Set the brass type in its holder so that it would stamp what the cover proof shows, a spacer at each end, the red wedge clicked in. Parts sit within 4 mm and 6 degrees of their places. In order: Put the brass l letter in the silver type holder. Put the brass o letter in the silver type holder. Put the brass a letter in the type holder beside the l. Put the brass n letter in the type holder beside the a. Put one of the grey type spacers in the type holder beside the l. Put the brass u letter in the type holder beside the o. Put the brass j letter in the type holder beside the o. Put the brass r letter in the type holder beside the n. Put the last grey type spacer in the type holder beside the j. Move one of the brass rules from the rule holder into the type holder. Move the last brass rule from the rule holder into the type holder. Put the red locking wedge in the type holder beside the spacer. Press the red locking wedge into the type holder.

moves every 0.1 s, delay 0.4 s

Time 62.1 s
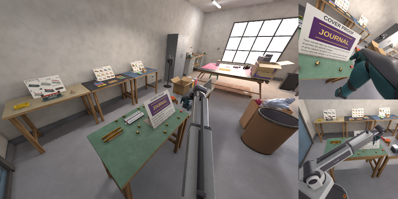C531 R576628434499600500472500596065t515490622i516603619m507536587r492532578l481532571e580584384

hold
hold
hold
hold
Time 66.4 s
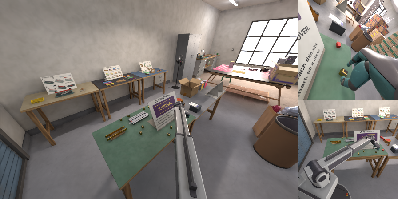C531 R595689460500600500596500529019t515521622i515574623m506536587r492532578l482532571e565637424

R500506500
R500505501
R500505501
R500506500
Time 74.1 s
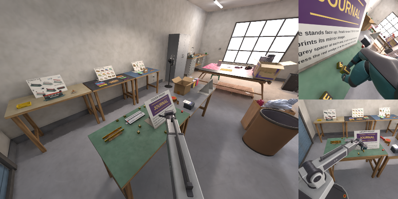C531 R549681431500600499543501590001t516530622i516560622m507532570r492529565l483531557e538630381

Rt501518494r500500498 B478550441
B477552438
B476554436
B475555435
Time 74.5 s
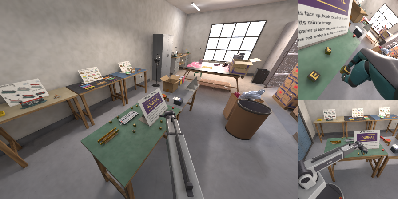C531 R552684434500600499544501590001t516530622i516559622m507532570r492529565l483531557e540632385

B475556434
B475556433
B476556434
B476555435
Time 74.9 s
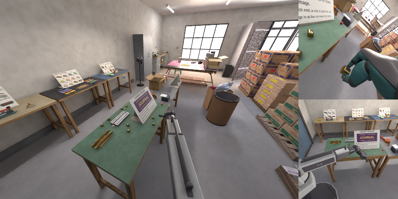C531 R552682433500600499545501589001t515530622i516560622m507532570r492529564l483530557e540630385

B477553437
B477550440
B478548443
B480545446
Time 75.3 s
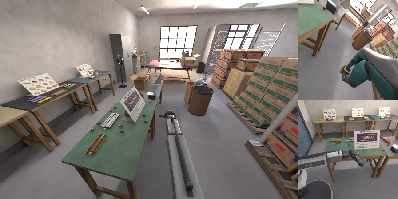C530 R552676432500600499544501590001t515530622i516560622m507532570r492529564l483530557e540624383

B481542450
B483537455
B485533461
B486528467
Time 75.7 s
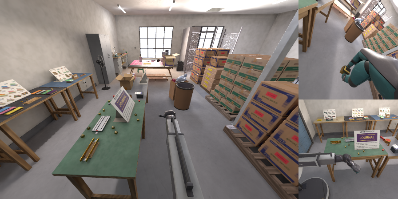C531 R551681435500600499544501590001t515530622i516560622m507532570r492529564l483530557e539629386

B488523472
Rt503518493i502487496 B491518478
B494513485
B497507491
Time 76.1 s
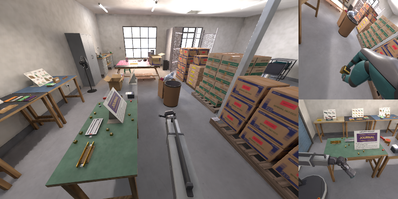C530 R552681436500600499543501590001t515530622i516560622m507532570r492529564l483530557e542630386

hold
hold
hold
Rt502516495i503484496
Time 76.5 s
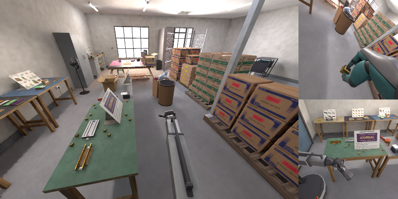C530 R549682436500600500542500591000t516532622i516561622m507532570r492529564l483530557e540631385

hold
hold
hold
hold
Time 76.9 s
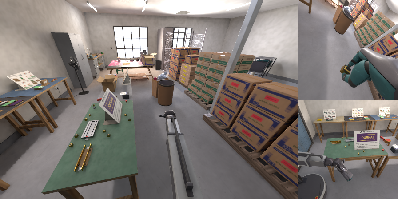C530 R549682436500600499542501591000t516532622i516561622m507532570r492529564l483530557e539631385

B500501500
B500503499
B500508499
B500513499
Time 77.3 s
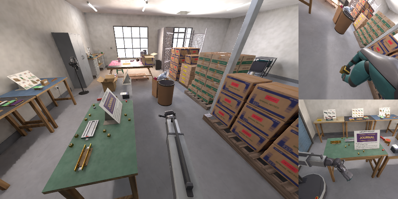C530 R549682436500600499542501591001t516530622i517560622m507532570r492529564l483530557e539631385

B500517498
B499522497
B499526496
B500531496
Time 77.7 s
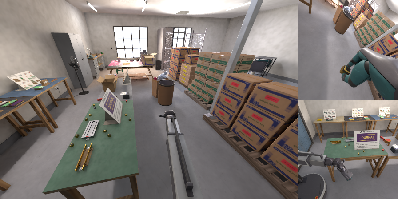C531 R550683438500600499542501591001t516530622i517560622m507532570r492529564l483530557e540632387

B500535496
Rt503518493i501487496 B499539495
B499543494
B500547494
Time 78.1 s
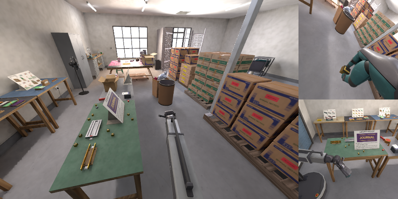C530 R547680437500600499543501590001t516530622i517560622m507532570r492529564l483530557e538629387

B500550494
B499554493
B499557493
B499559493
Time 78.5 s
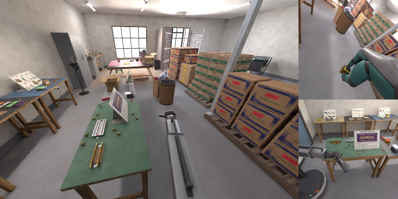C531 R550680435500600499541501591001t516530622i517560622m507532570r492529564l483530557e542629385

B499562492
B499565491
B500566491
B500568491
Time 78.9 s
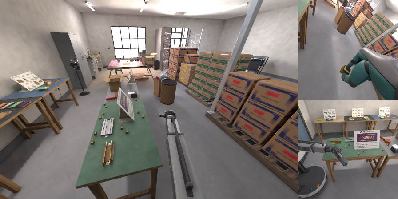C530 R547678439500600499542501591001t517530622i517560622m507532570r492529564l483530557e540627388

B499570491
B499571491
B499571491
B499572491
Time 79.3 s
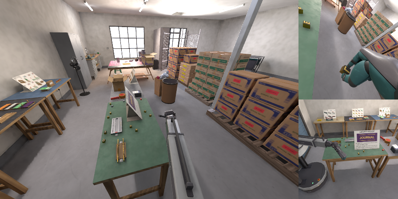C531 R547683440500600499541501591001t517530622i517560622m507532570r492529564l483530557e540631390

B499573491
B500573491
B500572491
B499571491
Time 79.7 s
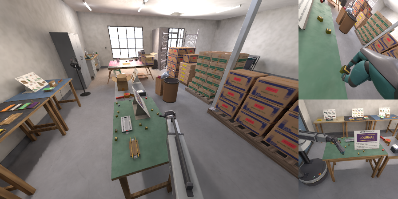C531 R551683438500600499541501591001t517530622i517560622m507532570r492529564l483530557e545631388

B499570491
B499569491
B499567491
B500565491
